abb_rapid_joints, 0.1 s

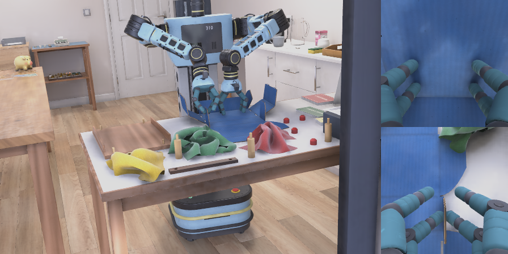R joints 106 21 -124 85 -105 50 -17, 626 -97 71, 53 1 -85, 1 -100 0, 26, tips 19 -21 131, 19 21 131, -19 7 128, -19 -7 128. L joints 100 17 -117 89 -79 67 -22, 471 41 17, 0 0 -100, 1 -100 0, 69, tips 19 43 131, 19 -42 131, -19 -43 131, -19 44 131. Torso joints 590. Base. Camera 2247 -413 491, -95 14 -28, 17 98 -7
T_ROB_R: MoveAbsJ [106.4,21.0,-123.6,85.1,-104.5,50.5,-16.8], vmax, fine, tool0;
T_ROB_R: g_MoveTo 26.1;
T_ROB_R: Set_thumb [18.6,-21.0,131.1];
T_ROB_R: Set_index [18.6,21.2,131.4];
T_ROB_R: Set_middle [-18.6,7.3,128.4];
T_ROB_R: Set_ring [-18.6,-7.0,128.1];
T_ROB_L: MoveAbsJ [99.9,16.7,-116.8,88.9,-79.2,66.6,-21.9], vmax, fine, tool0;
T_ROB_L: g_MoveTo 69.3;
T_ROB_L: Set_thumb [18.5,43.2,130.9];
T_ROB_L: Set_index [18.6,-42.3,130.6];
T_ROB_L: Set_middle [-18.6,-42.8,130.7];
T_ROB_L: Set_ring [-18.6,43.9,130.8];
Set_torso [590.3];
Set_base [0.0,0.0,0.0];

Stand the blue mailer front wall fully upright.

T_ROB_R: MoveAbsJ [107.0,21.4,-123.5,86.2,-104.5,51.0,-16.3], vmax, fine, tool0;
T_ROB_R: Set_thumb [18.6,-21.4,131.2];
T_ROB_R: Set_index [18.6,21.1,131.4];
T_ROB_R: Set_middle [-18.6,-4.3,122.9];
T_ROB_R: Set_ring [-18.6,3.7,122.7];
T_ROB_L: MoveAbsJ [98.7,16.2,-117.5,88.0,-79.7,65.7,-22.0], vmax, fine, tool0;
T_ROB_L: g_MoveTo 72.2;
T_ROB_L: Set_thumb [18.5,43.6,131.5];
T_ROB_L: Set_index [18.6,-43.8,131.1];
T_ROB_L: Set_middle [-18.6,-43.3,131.4];
T_ROB_L: Set_ring [-18.6,44.7,131.2];
Set_torso [589.3];
